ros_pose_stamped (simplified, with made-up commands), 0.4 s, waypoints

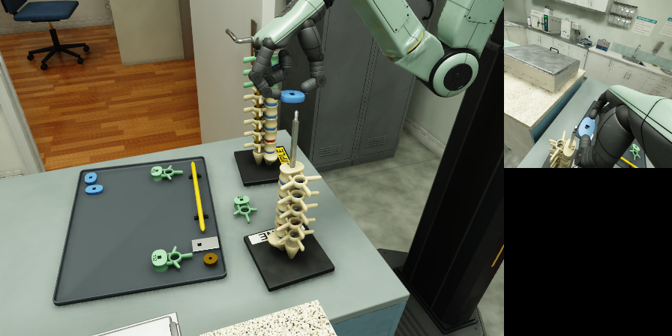R 502 45 368, -1 34 -94, 100 3 0, 21, tips 22 28 129, 22 84 131, 8 53 81, -14 49 72. Base. Camera 766 610 686, -26 -75 -60, -95 32 0
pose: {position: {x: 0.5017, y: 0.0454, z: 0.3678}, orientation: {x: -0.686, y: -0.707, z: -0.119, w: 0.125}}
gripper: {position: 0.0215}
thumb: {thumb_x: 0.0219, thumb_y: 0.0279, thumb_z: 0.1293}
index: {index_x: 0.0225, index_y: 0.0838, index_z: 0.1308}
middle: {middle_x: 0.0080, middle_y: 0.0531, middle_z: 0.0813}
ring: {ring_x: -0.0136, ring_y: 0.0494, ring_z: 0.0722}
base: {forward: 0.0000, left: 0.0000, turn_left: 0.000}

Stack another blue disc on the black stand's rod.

pose: {position: {x: 0.5015, y: 0.0670, z: 0.3640}, orientation: {x: -0.673, y: -0.718, z: -0.083, w: 0.160}}
gripper: {position: 0.0065}
thumb: {thumb_x: 0.0220, thumb_y: 0.0308, thumb_z: 0.1284}
index: {index_x: 0.0226, index_y: 0.0814, index_z: 0.1303}
middle: {middle_x: 0.0080, middle_y: 0.0531, middle_z: 0.0808}
ring: {ring_x: -0.0136, ring_y: 0.0494, ring_z: 0.0723}
